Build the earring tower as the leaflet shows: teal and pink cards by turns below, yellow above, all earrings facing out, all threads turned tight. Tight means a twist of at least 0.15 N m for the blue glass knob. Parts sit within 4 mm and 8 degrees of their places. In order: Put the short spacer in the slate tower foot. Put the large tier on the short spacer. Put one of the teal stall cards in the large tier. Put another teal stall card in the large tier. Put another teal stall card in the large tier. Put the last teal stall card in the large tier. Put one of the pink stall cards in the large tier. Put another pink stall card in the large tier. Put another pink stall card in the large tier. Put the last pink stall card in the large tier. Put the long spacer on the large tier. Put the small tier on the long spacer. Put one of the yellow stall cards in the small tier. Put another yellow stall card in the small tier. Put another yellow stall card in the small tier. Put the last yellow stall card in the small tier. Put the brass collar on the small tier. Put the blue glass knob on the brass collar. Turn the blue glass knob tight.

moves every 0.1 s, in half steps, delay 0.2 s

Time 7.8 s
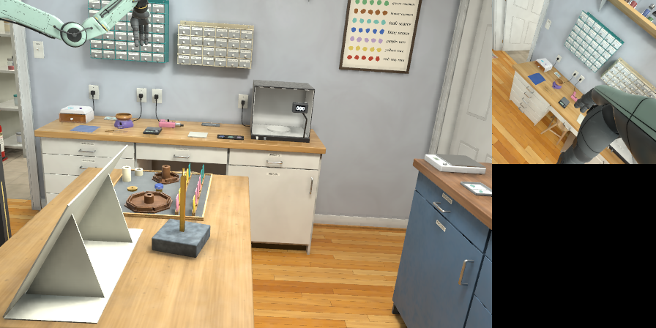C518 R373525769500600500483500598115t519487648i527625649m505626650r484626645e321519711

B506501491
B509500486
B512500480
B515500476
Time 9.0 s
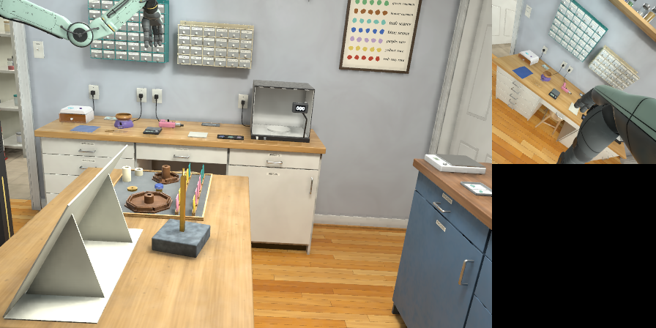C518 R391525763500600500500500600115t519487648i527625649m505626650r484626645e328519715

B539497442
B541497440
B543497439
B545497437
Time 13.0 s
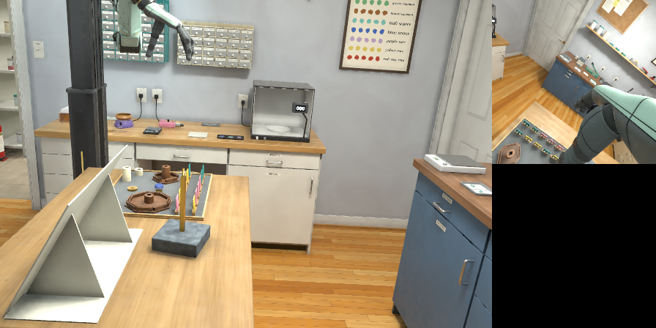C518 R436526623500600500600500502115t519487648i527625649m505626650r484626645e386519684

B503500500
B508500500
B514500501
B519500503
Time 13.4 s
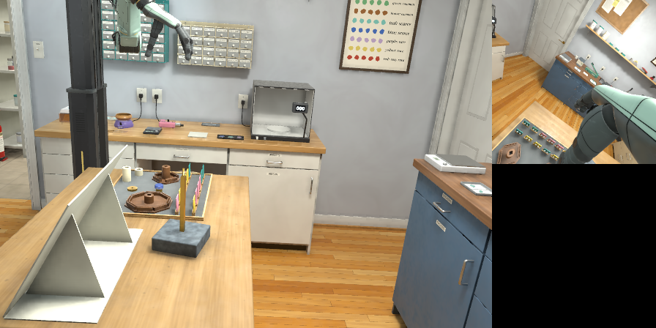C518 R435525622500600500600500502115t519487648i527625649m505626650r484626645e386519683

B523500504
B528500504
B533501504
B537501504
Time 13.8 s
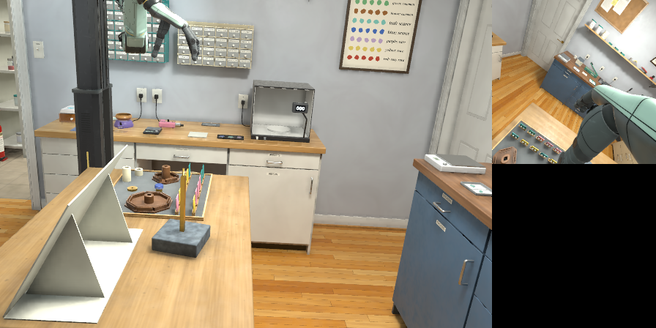C518 R442525621500600500600500501115t519487648i527625649m505626650r484626645e393519683

B541501502
B545501501
B548501501
B551501500
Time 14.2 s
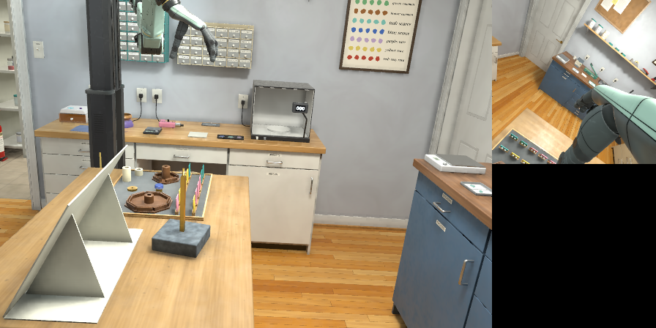C518 R458525622500600500600500501115t519487648i527625649m505626650r484626645e410519683

B555501499
B558501498
B560501497
B561500497
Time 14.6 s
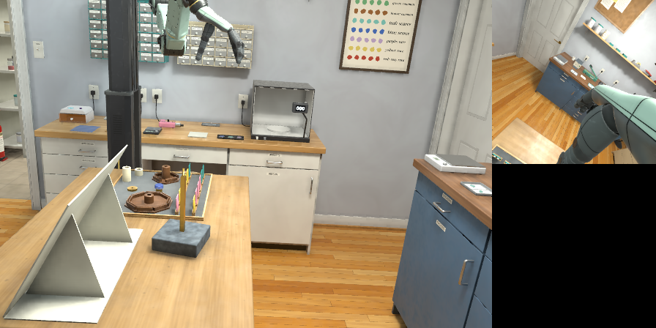C518 R481525622500600500600500501115t519487648i527625649m505626650r484626645e433519683

B562500496
B563500497
B564500498
B565500498
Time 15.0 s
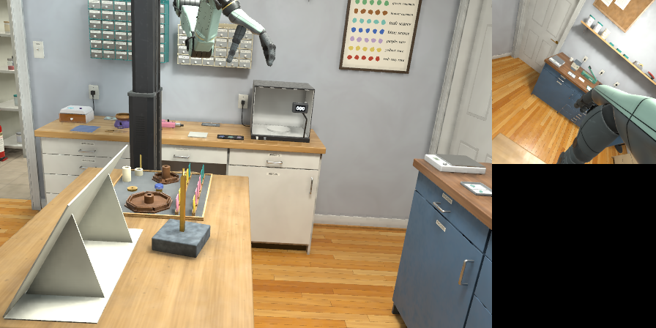C518 R508525621500600500600500500115t519487648i527625649m505626650r484626645e460519683

B565500497
B564500497
B563500498
B561500498
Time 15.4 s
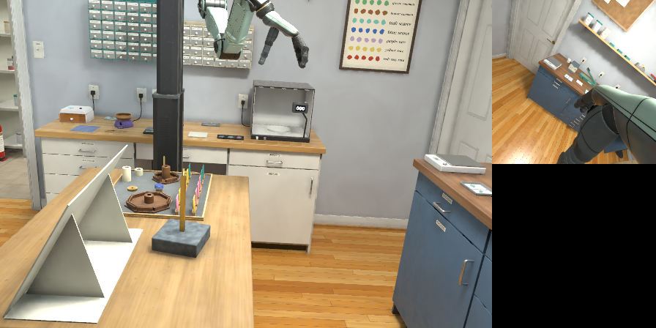C518 R536525621500600500600500499115t519487648i527625649m505626650r484626645e488519683

B559500498
B557500498
B555500498
B552500498
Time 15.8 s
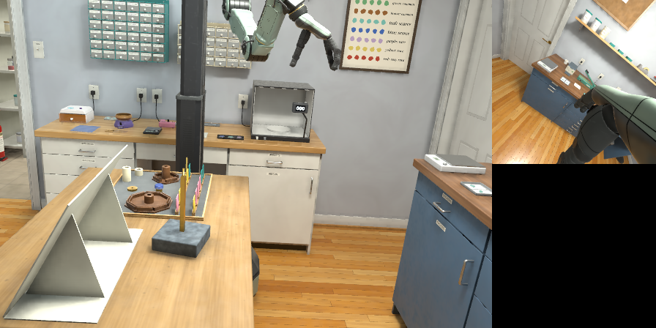C518 R563525620500600500600500499115t519487648i527625649m505626650r484626645e515519682

B549500498
B545500498
B541500498
B537500499
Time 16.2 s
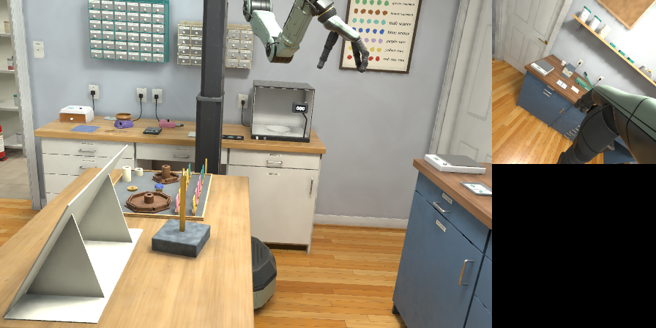C518 R583526619500600500600500498115t519487648i527625649m505626650r484626645e538519682

B533500499
B528500499
B524500499
B519500500
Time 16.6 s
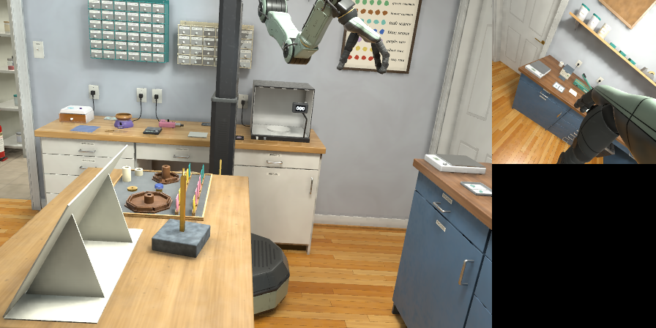C518 R602526618500600500600500498115t519487648i527625649m505626650r484626645e555519681

B514500500
B508500500
B503500499
B502500498
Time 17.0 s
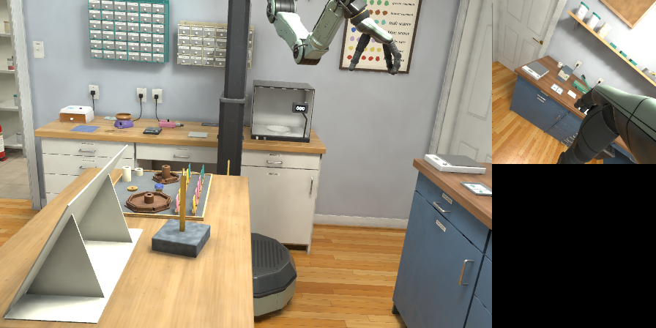C518 R611526618500600500600500498115t519487648i527625649m505626650r484626645e563519681

B503500495
B506500491
B509500487
B512500484
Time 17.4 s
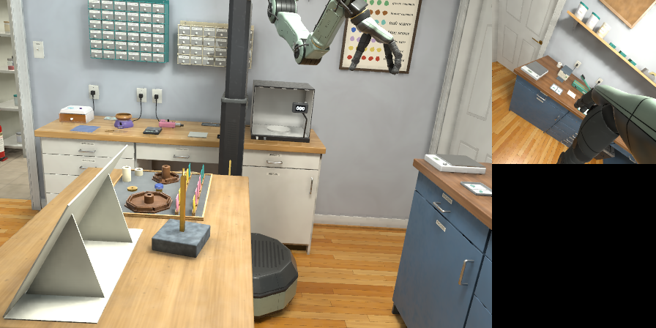C518 R610525617500600500600500497115t519487648i527625649m505626650r484626645e564519681

B514500480
B517500477
R498500499 B519500473
B522500469
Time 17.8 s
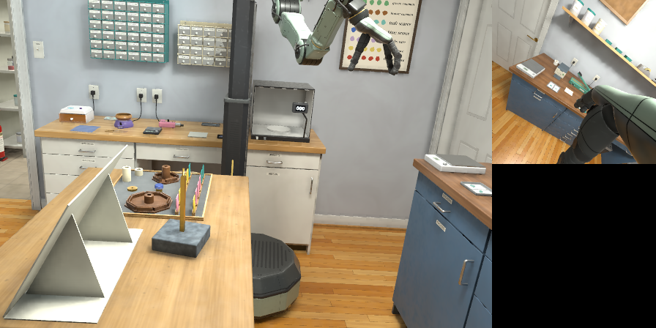C518 R608525613500600500600500492115t519487648i527625649m505626650r484626645e565519678

B524499466
B527499462
B529499461
R500500500 B531499458
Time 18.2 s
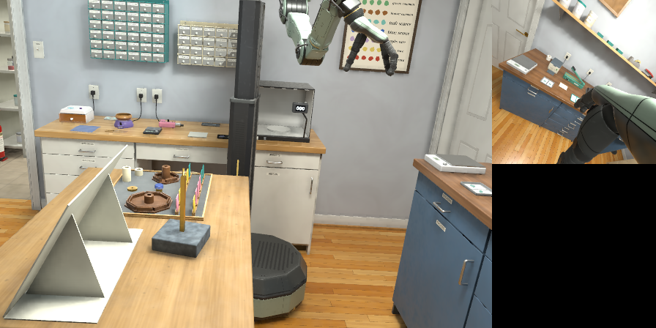C518 R602525605500600500599500483115t519487648i527625649m505626650r484626645e565519674

R500500500 B533499454
B535499451
B537498449
R500500500 B539498446
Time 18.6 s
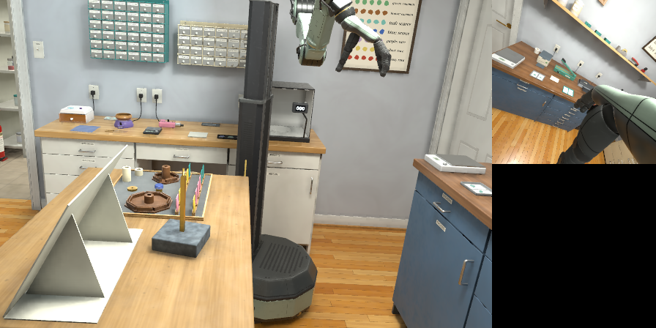C518 R595525596500600500596500472115t519487648i527625649m505626650r484626645e566519668

B541498445
B542498442
B544498439
R498500499 B545497438
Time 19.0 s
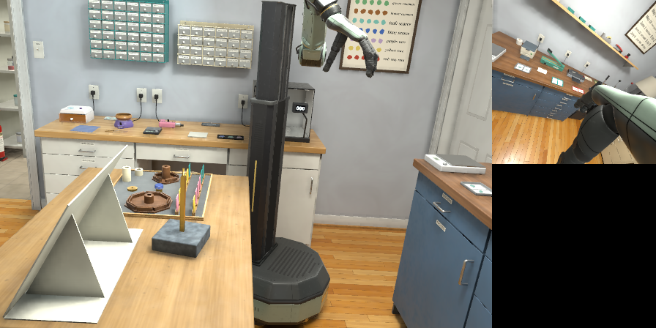C518 R580525583500600499589500455115t519487648i527625649m505626650r484626645e565519660

B546497436
B547497436
B548497436
B549497434
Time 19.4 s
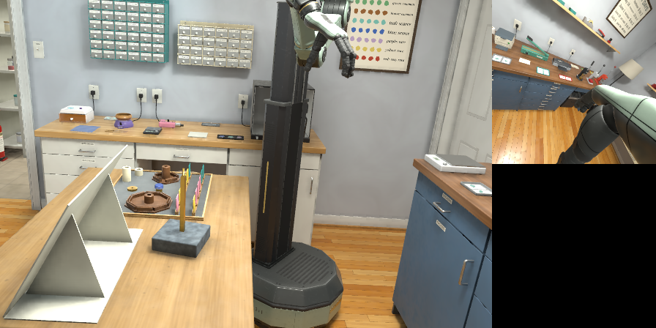C518 R561525573500600500579500438115t519487648i527625649m505626650r484626645e562519652

B550497432
B550497431
B551496430
B551496430
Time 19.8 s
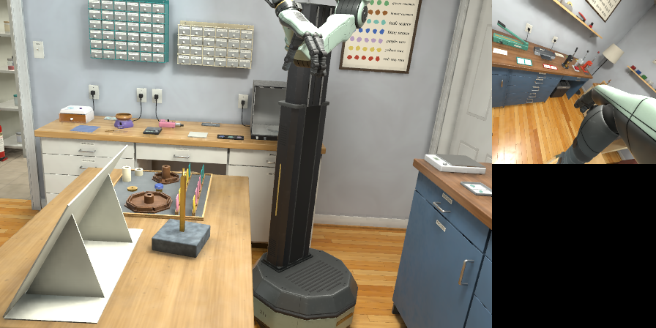C518 R541525567500600500564500423115t519487648i527625649m505626650r484626645e558519643

B551496432
B551496432
B551496432
B551496432
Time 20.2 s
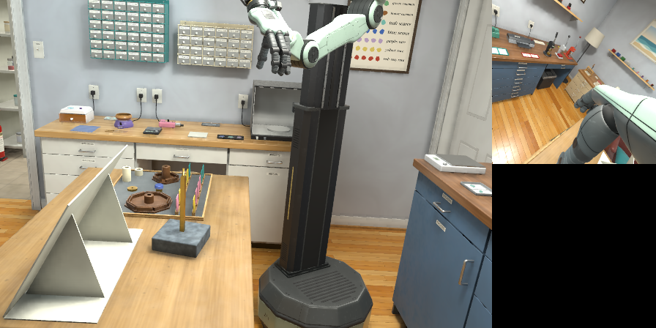C518 R518525565500600500545500411115t519487648i527625649m505626650r484626645e551519636

B550497433
B549497434
B549496433
B548496434
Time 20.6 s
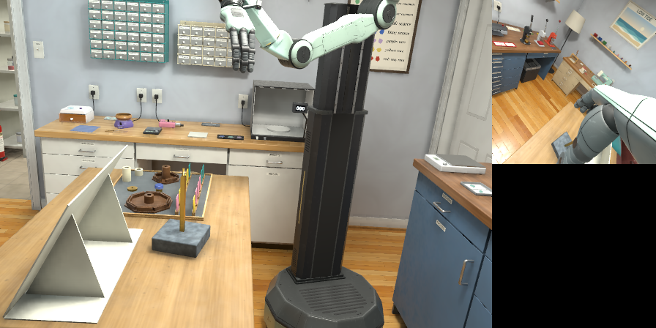C518 R496525567500600500525500403115t519487648i527625649m505626650r484626645e543519629

B546497438
B545497440
B545497440
B543497442
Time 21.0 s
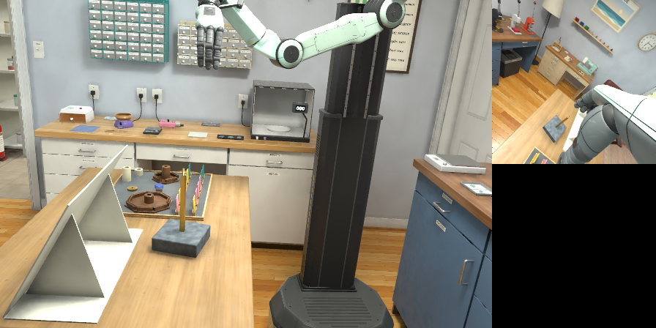C518 R475525574500600500505500400115t519487648i527625649m505626650r484626645e535519625

B541497444
B540497446
B538497449
B536498453
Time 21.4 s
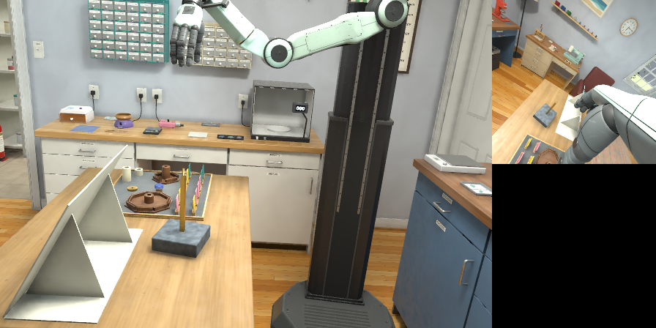C518 R458525584500600500486500401115t519487648i527625649m505626650r484626645e526519623

B534498457
R501500498 B532498458
B530498461
B528498466
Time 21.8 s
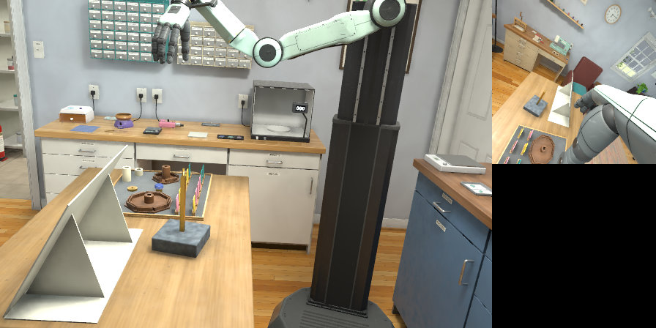C518 R445525595500600500470500405115t519487648i527625649m505626650r484626645e519519623

B525499469
B522499473
R503498499 B521499475
R503498499 B519499478
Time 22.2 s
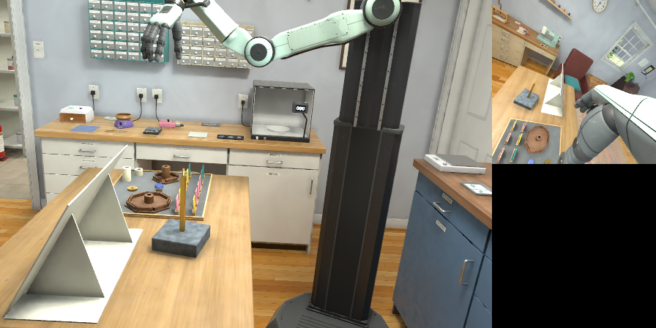C518 R437526605500600500459500409115t519487648i527625649m505626650r484626645e513519623

B515499482
R501500498 B512499484
B510499487
B508499490
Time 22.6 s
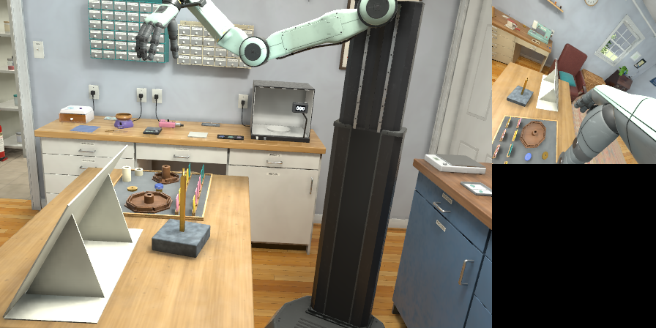C518 R432525611500600500452500412115t519487648i527625649m505626650r484626645e510519624

B505499493
R501500498 B503499495
B501499495
B501499490
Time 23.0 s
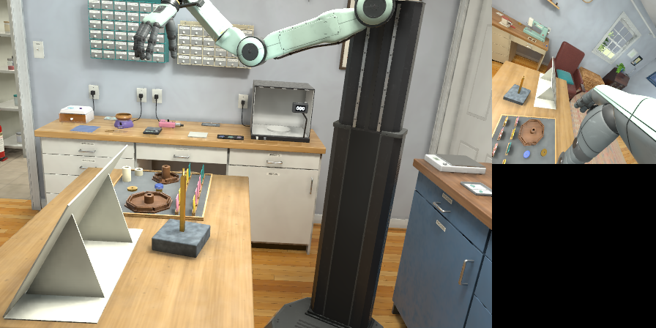C518 R430525613500600500449500414115t519487648i527625649m505626650r484626645e508519623

B501499482
B502499475
R499500502 B503499468
R498500503 B505499463
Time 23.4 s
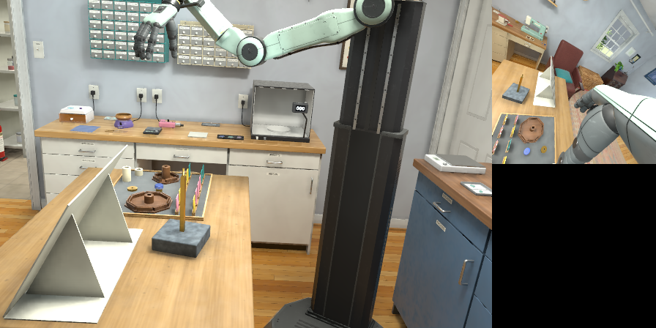C518 R430525616500600500447500415115t519487648i527625649m505626650r484626645e508519626

B505499458
R502500501 B505499453
B506499447
B506499443
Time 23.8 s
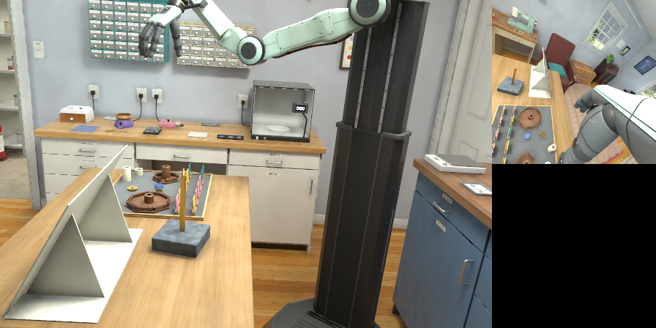C518 R430526637500600500437500422115t519487648i527625649m505626650r484626645e509518636

B506499441
B506499438
B507499436
B507499435
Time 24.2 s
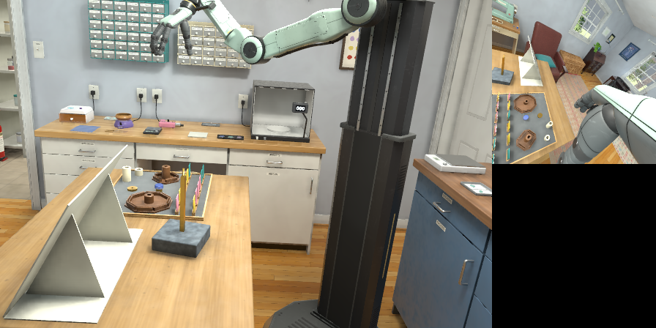C518 R435526666500600500424500435115t519487648i527625649m505626650r484626645e513519651

B506499436
B506499438
B506499439
B506499442
